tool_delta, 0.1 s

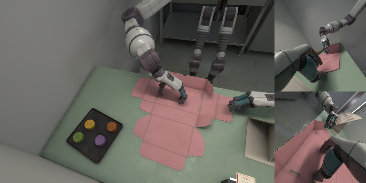R 80 749 464, -9 99 -15, 91 2 -41, 90, tips 21 3 153, 29 113 155, 6 113 155. L 376 742 368, -60 80 4, 80 60 -4, 27, tips 21 -35 153, 30 -83 155, 6 -83 154. Base. Camera 1654, -11 82 56, 99 14 0

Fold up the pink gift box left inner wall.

R501499509503500499501t500500500i502500500m500500500 L503490510500500500508t500508501i500501500 B500500500
